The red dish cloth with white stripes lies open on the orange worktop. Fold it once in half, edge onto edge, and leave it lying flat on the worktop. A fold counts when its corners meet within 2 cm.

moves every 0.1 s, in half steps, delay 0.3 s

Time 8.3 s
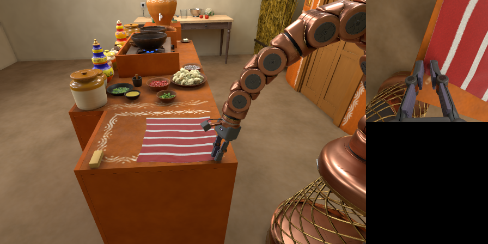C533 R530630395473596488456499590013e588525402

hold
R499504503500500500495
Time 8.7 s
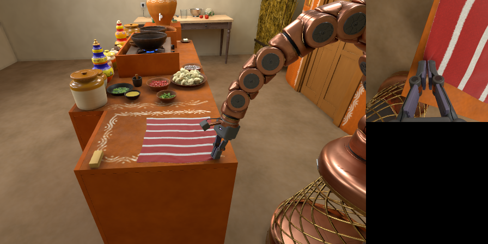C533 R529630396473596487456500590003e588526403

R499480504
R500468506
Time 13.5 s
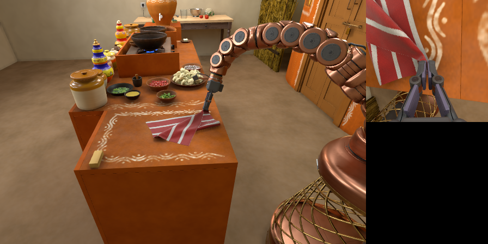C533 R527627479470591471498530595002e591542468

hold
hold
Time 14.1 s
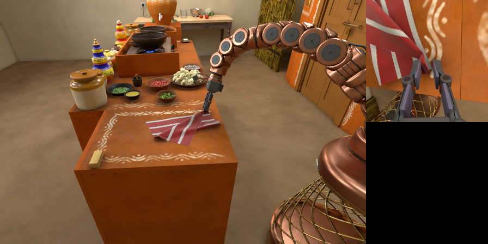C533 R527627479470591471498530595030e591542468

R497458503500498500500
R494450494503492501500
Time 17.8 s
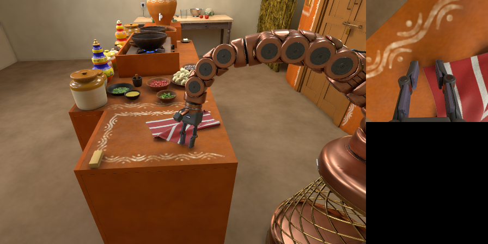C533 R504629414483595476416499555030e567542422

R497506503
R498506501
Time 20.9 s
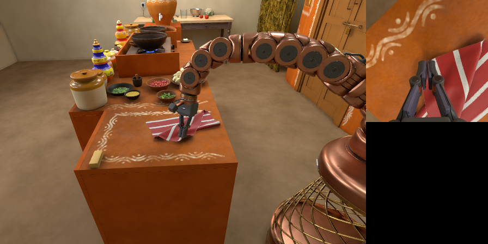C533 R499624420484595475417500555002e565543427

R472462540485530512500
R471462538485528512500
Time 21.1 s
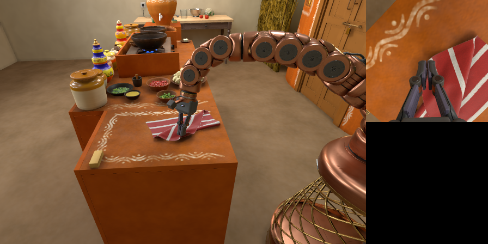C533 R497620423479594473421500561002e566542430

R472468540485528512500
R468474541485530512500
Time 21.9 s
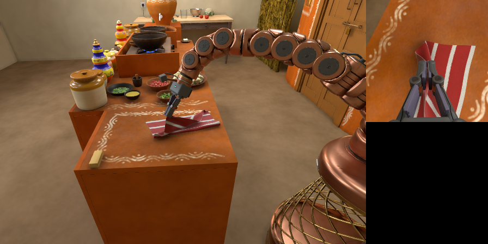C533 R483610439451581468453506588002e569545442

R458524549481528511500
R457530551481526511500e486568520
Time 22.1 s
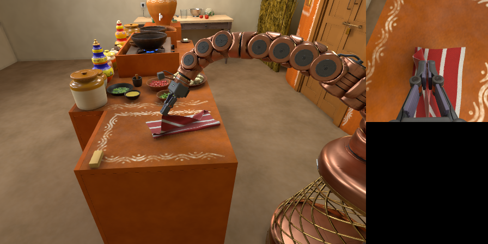C533 R478610443444577469462509592002e568549444

R459538546481524511500e484576516
R464546536482520509500
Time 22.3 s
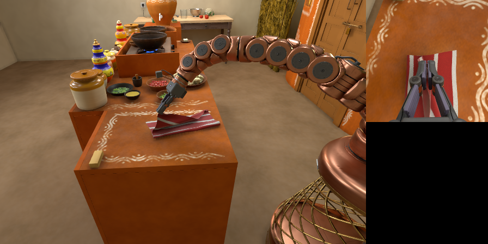C533 R474612448438573471472514595002e567554447

R468546524486516507500
R475542513489510504500
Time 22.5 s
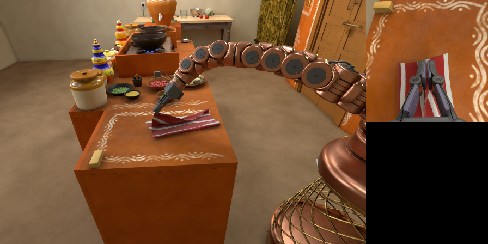C533 R469615454433568471480520596002e565562449

R483536506494506502500
R488526502
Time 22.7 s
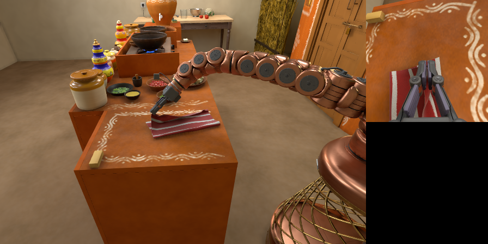C533 R466620457429565471485526595002e563570450

R495516498
hold
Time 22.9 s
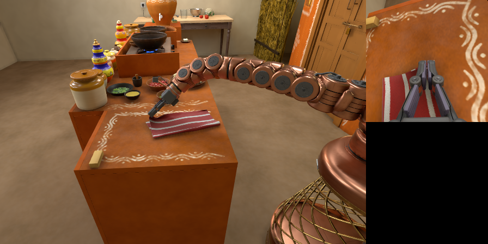C533 R463624459428563471488529595002e562575451

R499502498
hold
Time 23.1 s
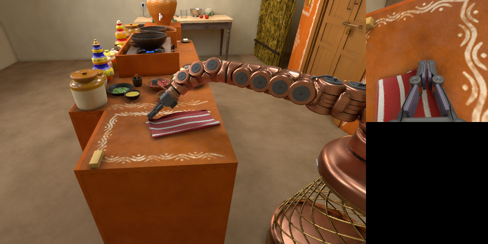C533 R462626458427563472488529595002e561577451

hold
R501500502500500500528
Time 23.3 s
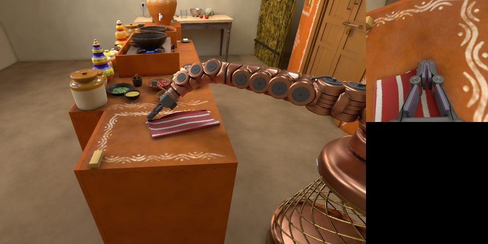C533 R462627458427563472489529595002e561577451

hold
hold
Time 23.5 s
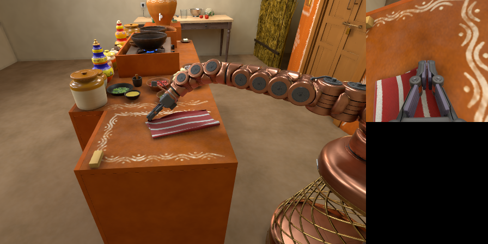C533 R462627458427563472489529595002e561577451

hold
hold
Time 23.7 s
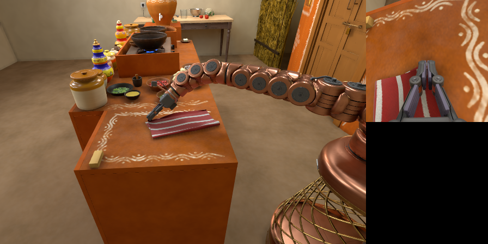C533 R462627458427563472488529595005e561577451

hold
R500498500
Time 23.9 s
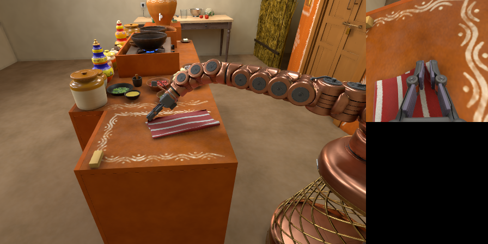C533 R462627458427563472488529595018e561577451

R500480500
R502460499
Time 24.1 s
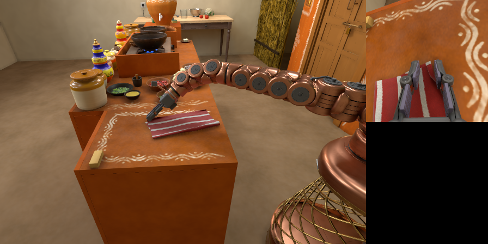C533 R462627458427563472489529595030e561577451

R507452489506494500500
R512460479513488502500
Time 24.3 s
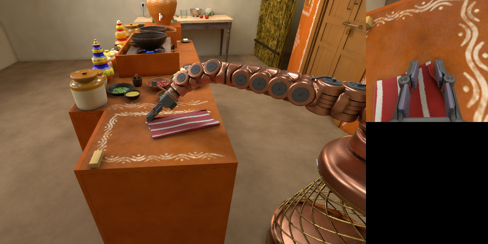C533 R462626458427563472489529595030e561577451

R518470468520484502500
R523480464524480502500
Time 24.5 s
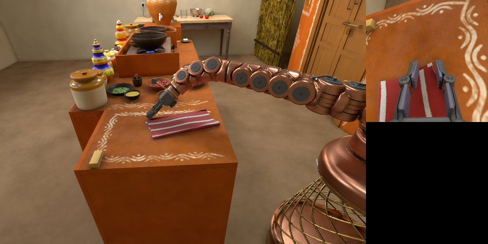C533 R462622458427563472488529595030e562572450

R526486459525478500500
R526488459525478500500
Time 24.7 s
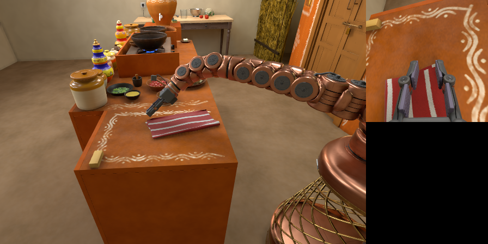C533 R464618455428564472483523596030e563566448

R520490465522482501500
R517490475517486500500
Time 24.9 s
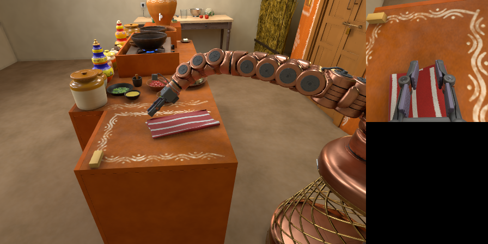C533 R466616451430566473476514596030e565560445

R509498484
hold
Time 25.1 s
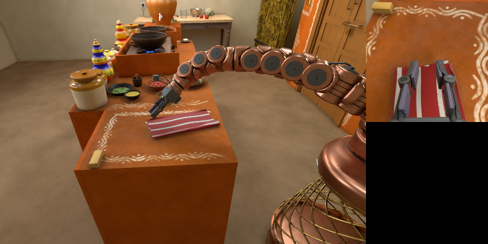C533 R469615447432568474468505595030e566555443

R500498500500498500500
hold
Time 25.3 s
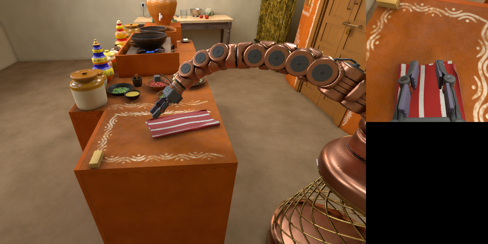C533 R471615444433569474464500593030e567553442

R500498500500500500500
R500500500
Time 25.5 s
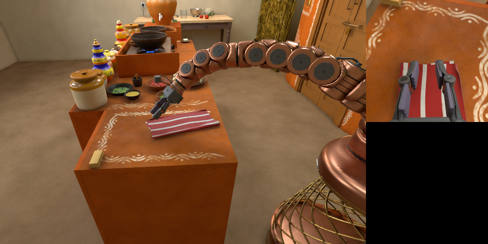C533 R471614444433570474464500593030e567553442

R504498499
R517490483501502497500
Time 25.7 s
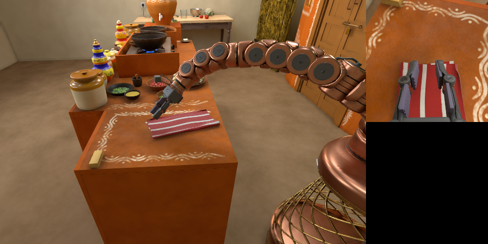C533 R471614444433570474463500593030e567553442

R535480466
R550474450501504496500
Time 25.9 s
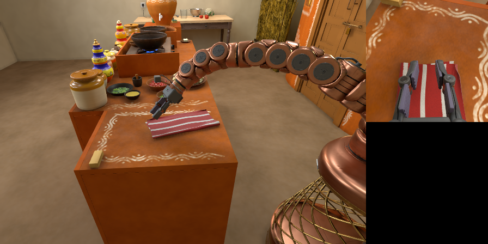C533 R471614444433570474464500593030e567552442

R558470443501506496500
R565466437502506495500
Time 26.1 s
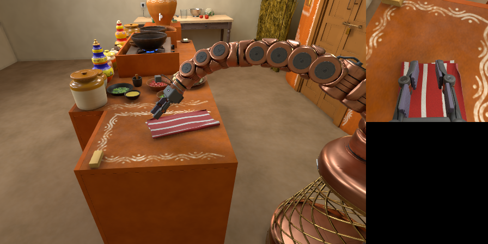C533 R473613442433570475464500593030e570547440

R566464434502504493500
R563464437502504493500
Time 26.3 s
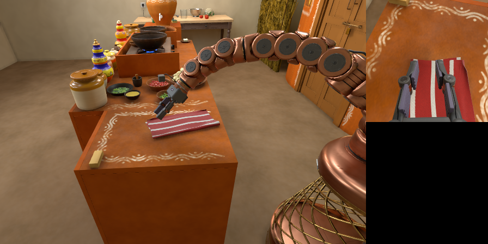C533 R479610436434571476466500594030e575539436

R558470443502504493500
R551474452502504493500
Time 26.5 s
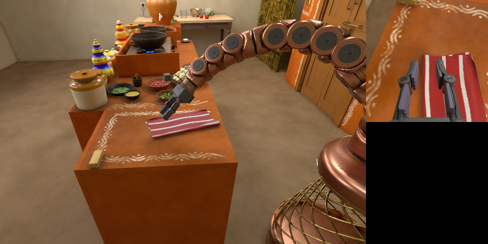C533 R485606429434572478468500595030e581532432

R540480463
R524490477
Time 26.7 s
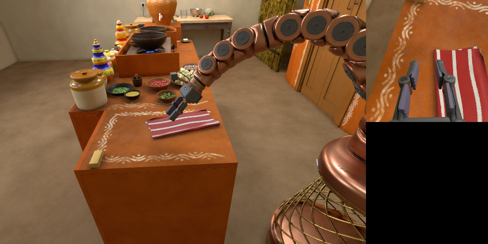C533 R492602423435573480470499595030e586525427

R506498492499500498500
R498498501
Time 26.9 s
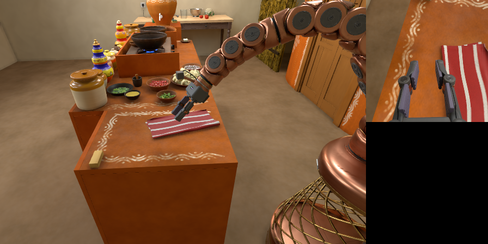C533 R497600418436574481471499596030e590521423

hold
hold
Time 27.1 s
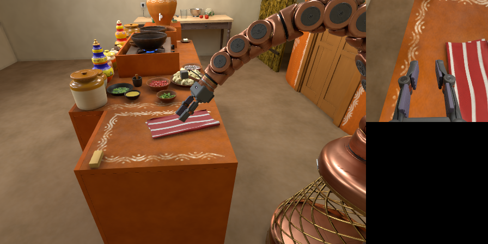C533 R499599416436575481471500596030e590521422

hold
hold
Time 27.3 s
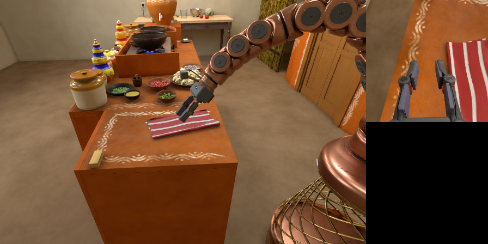C533 R499599416437575481471500596030e590521422

hold
hold
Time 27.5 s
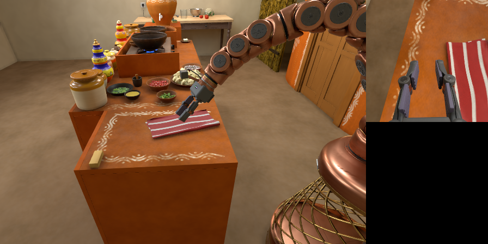C533 R499599416437575481471500596030e590521422

hold
hold
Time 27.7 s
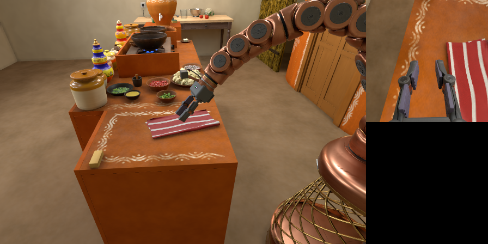C533 R499599416437575481471500596030e590521422

hold
hold
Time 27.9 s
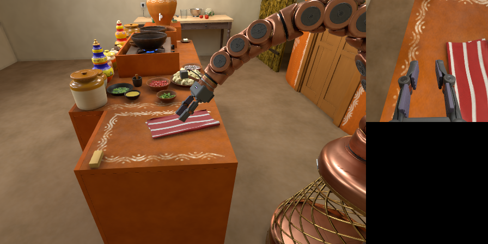C533 R499599416437575481471500596030e590521422

hold
hold
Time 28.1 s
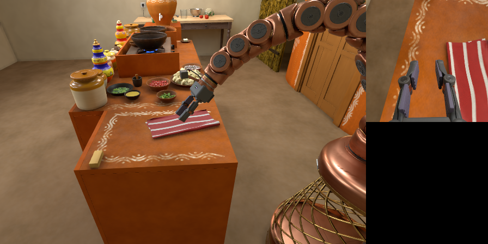C533 R499599416437575481471500596030e590521422

done
